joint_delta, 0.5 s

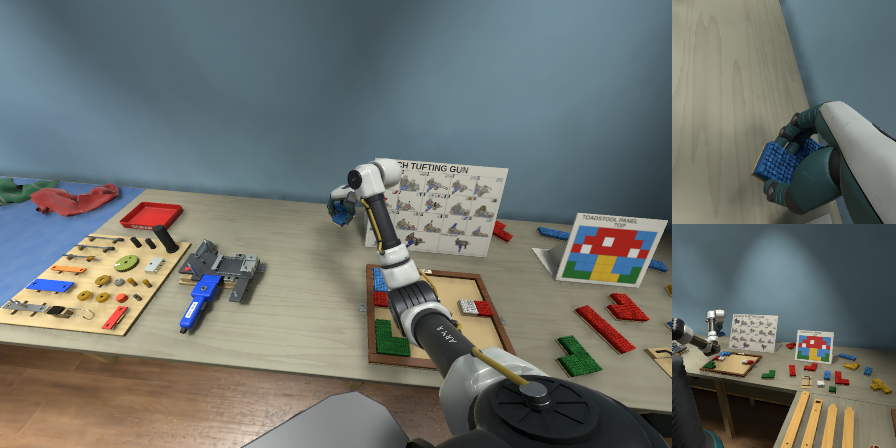R joints 42 22 95 37 -95 -18, 595 -309 118, 1 0 -100, 90 43 1, 34, tips 15 22 124, 23 70 125, 6 71 126, -10 43 56, -22 42 51. Torso joints 258. Base. Head -26 38. Camera 124 -42 600, 64 -34 -69, -43 -90 5

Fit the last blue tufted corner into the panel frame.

R511531498625449387485t501516496i499492498m500492498r500500500l500500500
